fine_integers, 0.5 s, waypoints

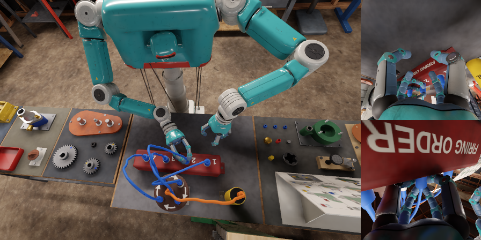R 536 101 952, 86 50 -15, -27 67 69, 17, tips 0 -19 123, 20 0 122, 0 12 122, -10 0 122. L 432 214 951, 12 -19 -97, 8 98 -18, 55, tips 0 35 123, 34 0 123, 0 -34 123, -35 0 123. Base. Camera 708 143 1628, -45 -9 -89, -5 100 -8
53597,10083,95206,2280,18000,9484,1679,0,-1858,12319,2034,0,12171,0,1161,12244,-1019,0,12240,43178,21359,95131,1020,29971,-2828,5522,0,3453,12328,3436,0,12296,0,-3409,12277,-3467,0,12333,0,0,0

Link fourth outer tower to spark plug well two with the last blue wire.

54072,10311,93867,3092,19688,8519,85,0,205,11113,-821,0,10516,0,-1716,10144,1859,0,10082,43257,21401,95091,1019,29984,-2838,5536,0,3390,12313,3427,0,12288,0,-3408,12263,-3479,0,12327,1,-1,2
